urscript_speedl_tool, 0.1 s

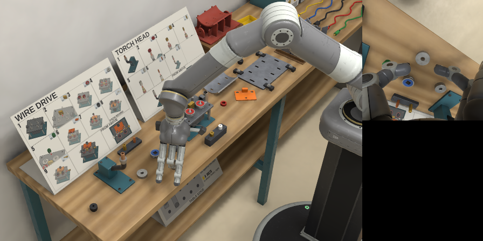R -15 1312 1246, 0 100 0, -20 0 -98, 44, tips 0 -35 158, 30 123 159, 0 33 160, -30 122 159. Base. Camera 2221, 0 68 74, 100 0 0

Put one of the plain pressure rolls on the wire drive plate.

speedl(in_tool([0.003, 0.008, 0.109, 0.00, 0.00, 0.00]), a=5)
rq_move(181)
set_thumb([0.000, 0.000, 0.000])
set_index([0.000, 0.000, 0.000])
set_middle([0.000, 0.000, 0.000])
set_ring([0.000, 0.000, 0.000])
set_base([0.000, 0.000, 0.00])
